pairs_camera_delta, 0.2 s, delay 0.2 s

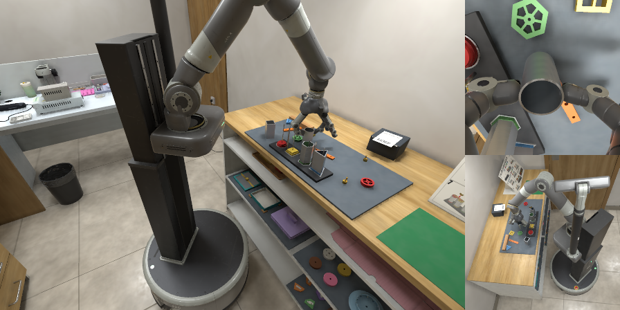R 343 -96 1034, 3 81 58, 99 -12 11, 38, tips 0 -33 157, 30 105 171, 0 28 160, -30 107 171. Base. Camera 605, -2 -82 -58

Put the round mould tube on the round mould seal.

position x=-15 y=-58 z=-41 grip=-15 thumb thumb_x=+0 thumb_y=+8 thumb_z=-2 index index_x=+0 index_y=-8 index_z=+4 middle middle_x=+0 middle_y=-11 middle_z=-4 ring ring_x=+0 ring_y=-7 ring_z=+3 | base forward=+0 left=+0 turn_left=+0.0
